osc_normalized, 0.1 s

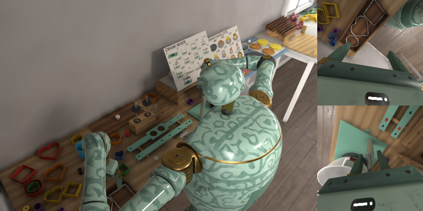R 414 -376 1018, 0 0 -100, 76 64 0, 40. L 256 415 1118, -1 1 -100, -86 -50 0, 110. Base. Camera -271 621 1943, 56 -51 -65, -67 -74 0

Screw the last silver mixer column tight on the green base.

[0.000, 0.000, 0.000, 0.001, -0.001, 0.306, 0.27, 0.000, 0.000, 0.000, 0.000, 0.000, 0.000, -1.00, 0.000, 0.000, 0.000]
